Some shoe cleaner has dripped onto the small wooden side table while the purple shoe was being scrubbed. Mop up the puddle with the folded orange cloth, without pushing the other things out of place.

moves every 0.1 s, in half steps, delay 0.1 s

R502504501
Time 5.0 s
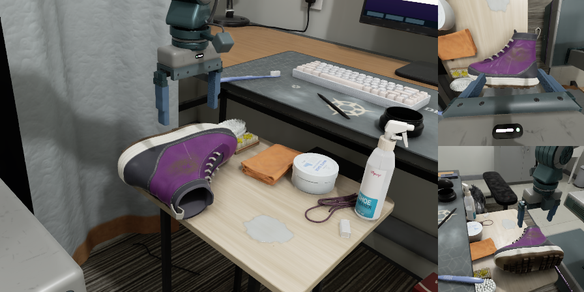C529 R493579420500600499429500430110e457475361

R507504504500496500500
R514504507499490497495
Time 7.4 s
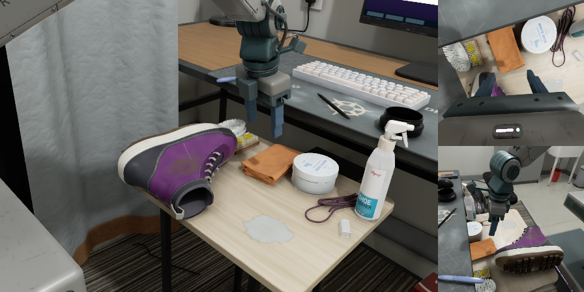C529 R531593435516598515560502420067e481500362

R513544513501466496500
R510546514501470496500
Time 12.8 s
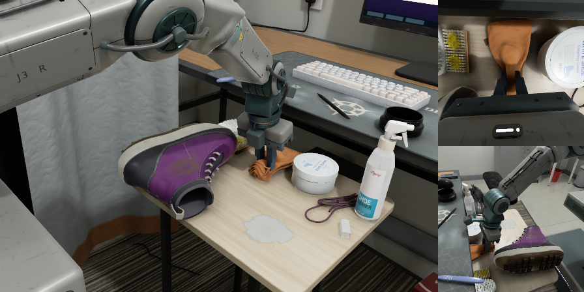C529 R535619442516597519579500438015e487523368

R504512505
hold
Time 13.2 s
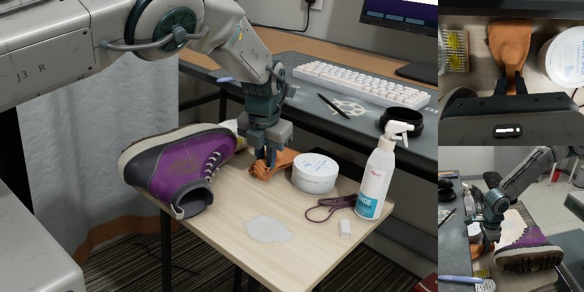C529 R535619442516597519579500438015e487523368

R494466491
R485448473499500502500
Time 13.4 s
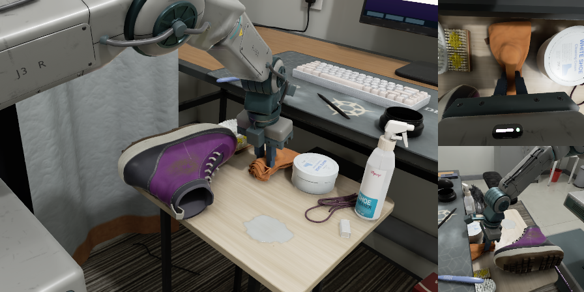C529 R535617441515597519579500438015e487521368

R475442454
R470452427
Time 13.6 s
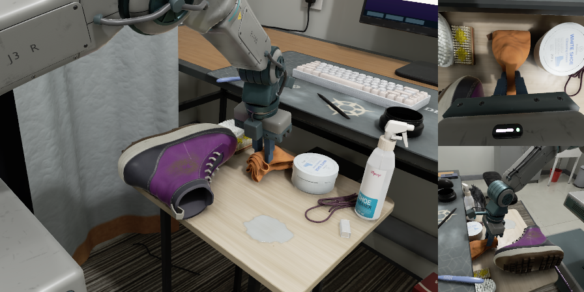C529 R533611437515597519579500438015e487515365

R471476410499498502500
R483494411499484502500
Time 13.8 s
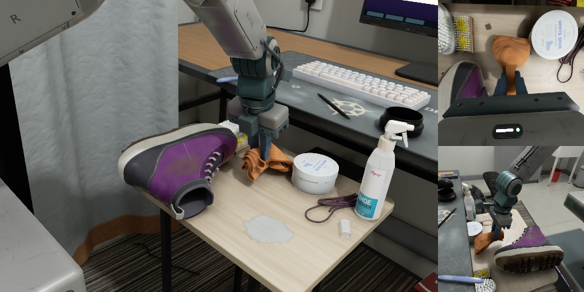C529 R529606429515597519579500438015e486504360

R496502420496470502500
R508508421496462502500
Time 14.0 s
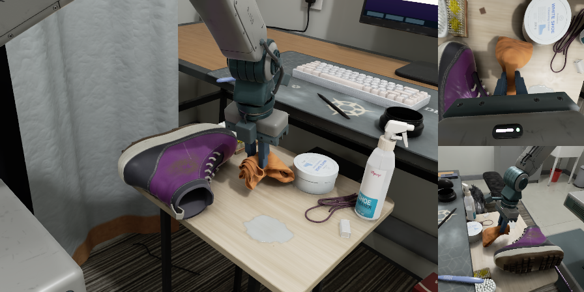C529 R527605419513597520583500444015e486497353

R512510414496460502500
R515510411499460502500
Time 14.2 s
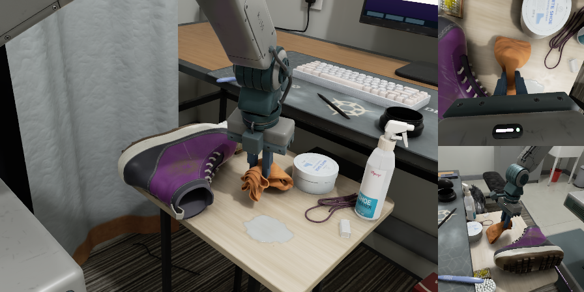C529 R528606410510598520590500456015e489496345

R514510415499460502500
R513514431497462501500
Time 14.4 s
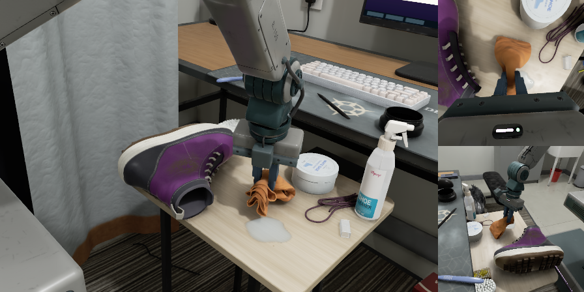C529 R529607400506598521595500470015e492495336

R510518449497468501500
R507530461499480502500
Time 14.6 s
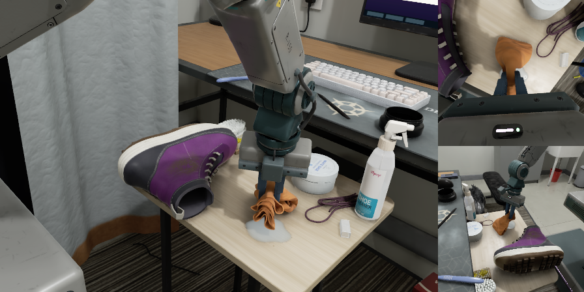C529 R530608393503598521599500483015e495496328

R508542467500490500500
R507548478
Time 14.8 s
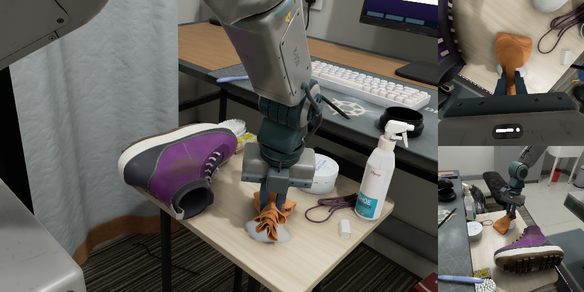C529 R531611389502598521599501489015e496498324

R504546491
R503530499
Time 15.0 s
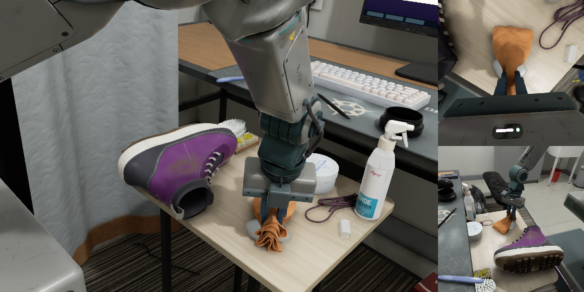C529 R531616387502598521599500489014e498500323

hold
hold
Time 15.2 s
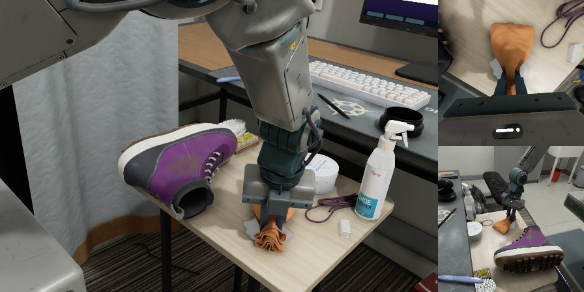C529 R531618387502598521599500489014e499502324

R503506502
R511506495
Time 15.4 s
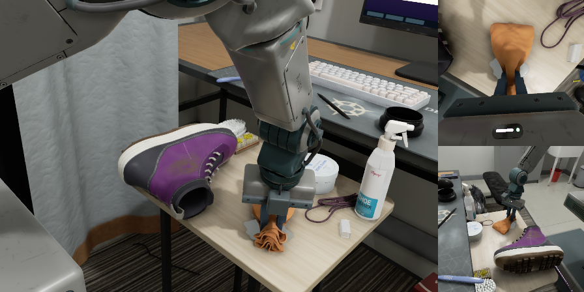C529 R531618387502598521599500489014e499502324

R523508491
R541506494
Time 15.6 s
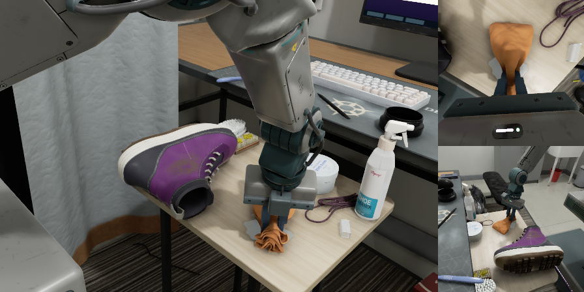C529 R532618386502598521599500489014e499502323

R550504500
R543506512
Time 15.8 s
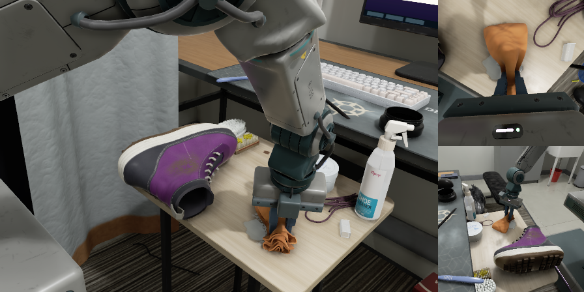C529 R536618386502598521599501490014e500504322

R522506525
R491506530
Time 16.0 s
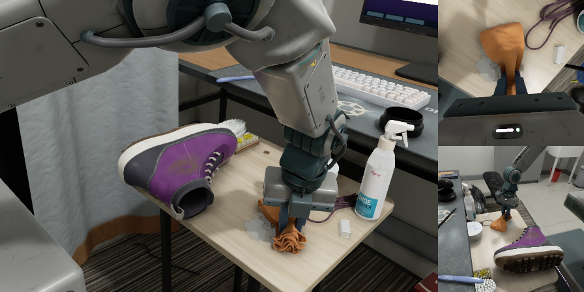C529 R540618387501598521599501490015e501507322

R465506530
R443506524
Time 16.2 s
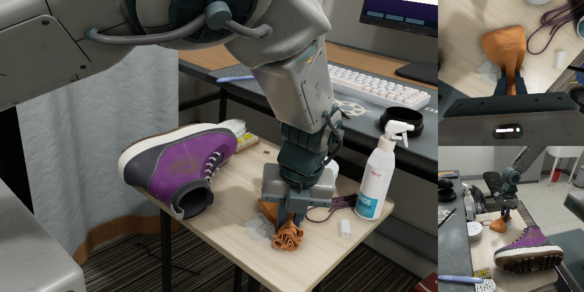C529 R538618390502598521599500489014e501507324

R435506514
R436506502
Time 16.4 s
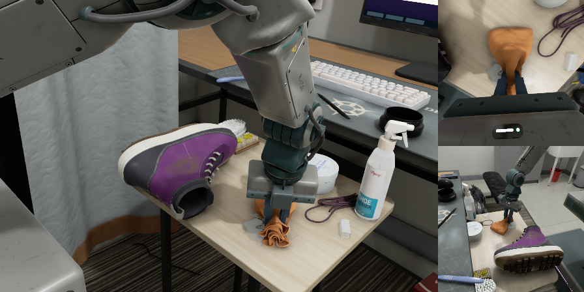C529 R532618392503598521599499489015e499504327

R442506492
R459506482
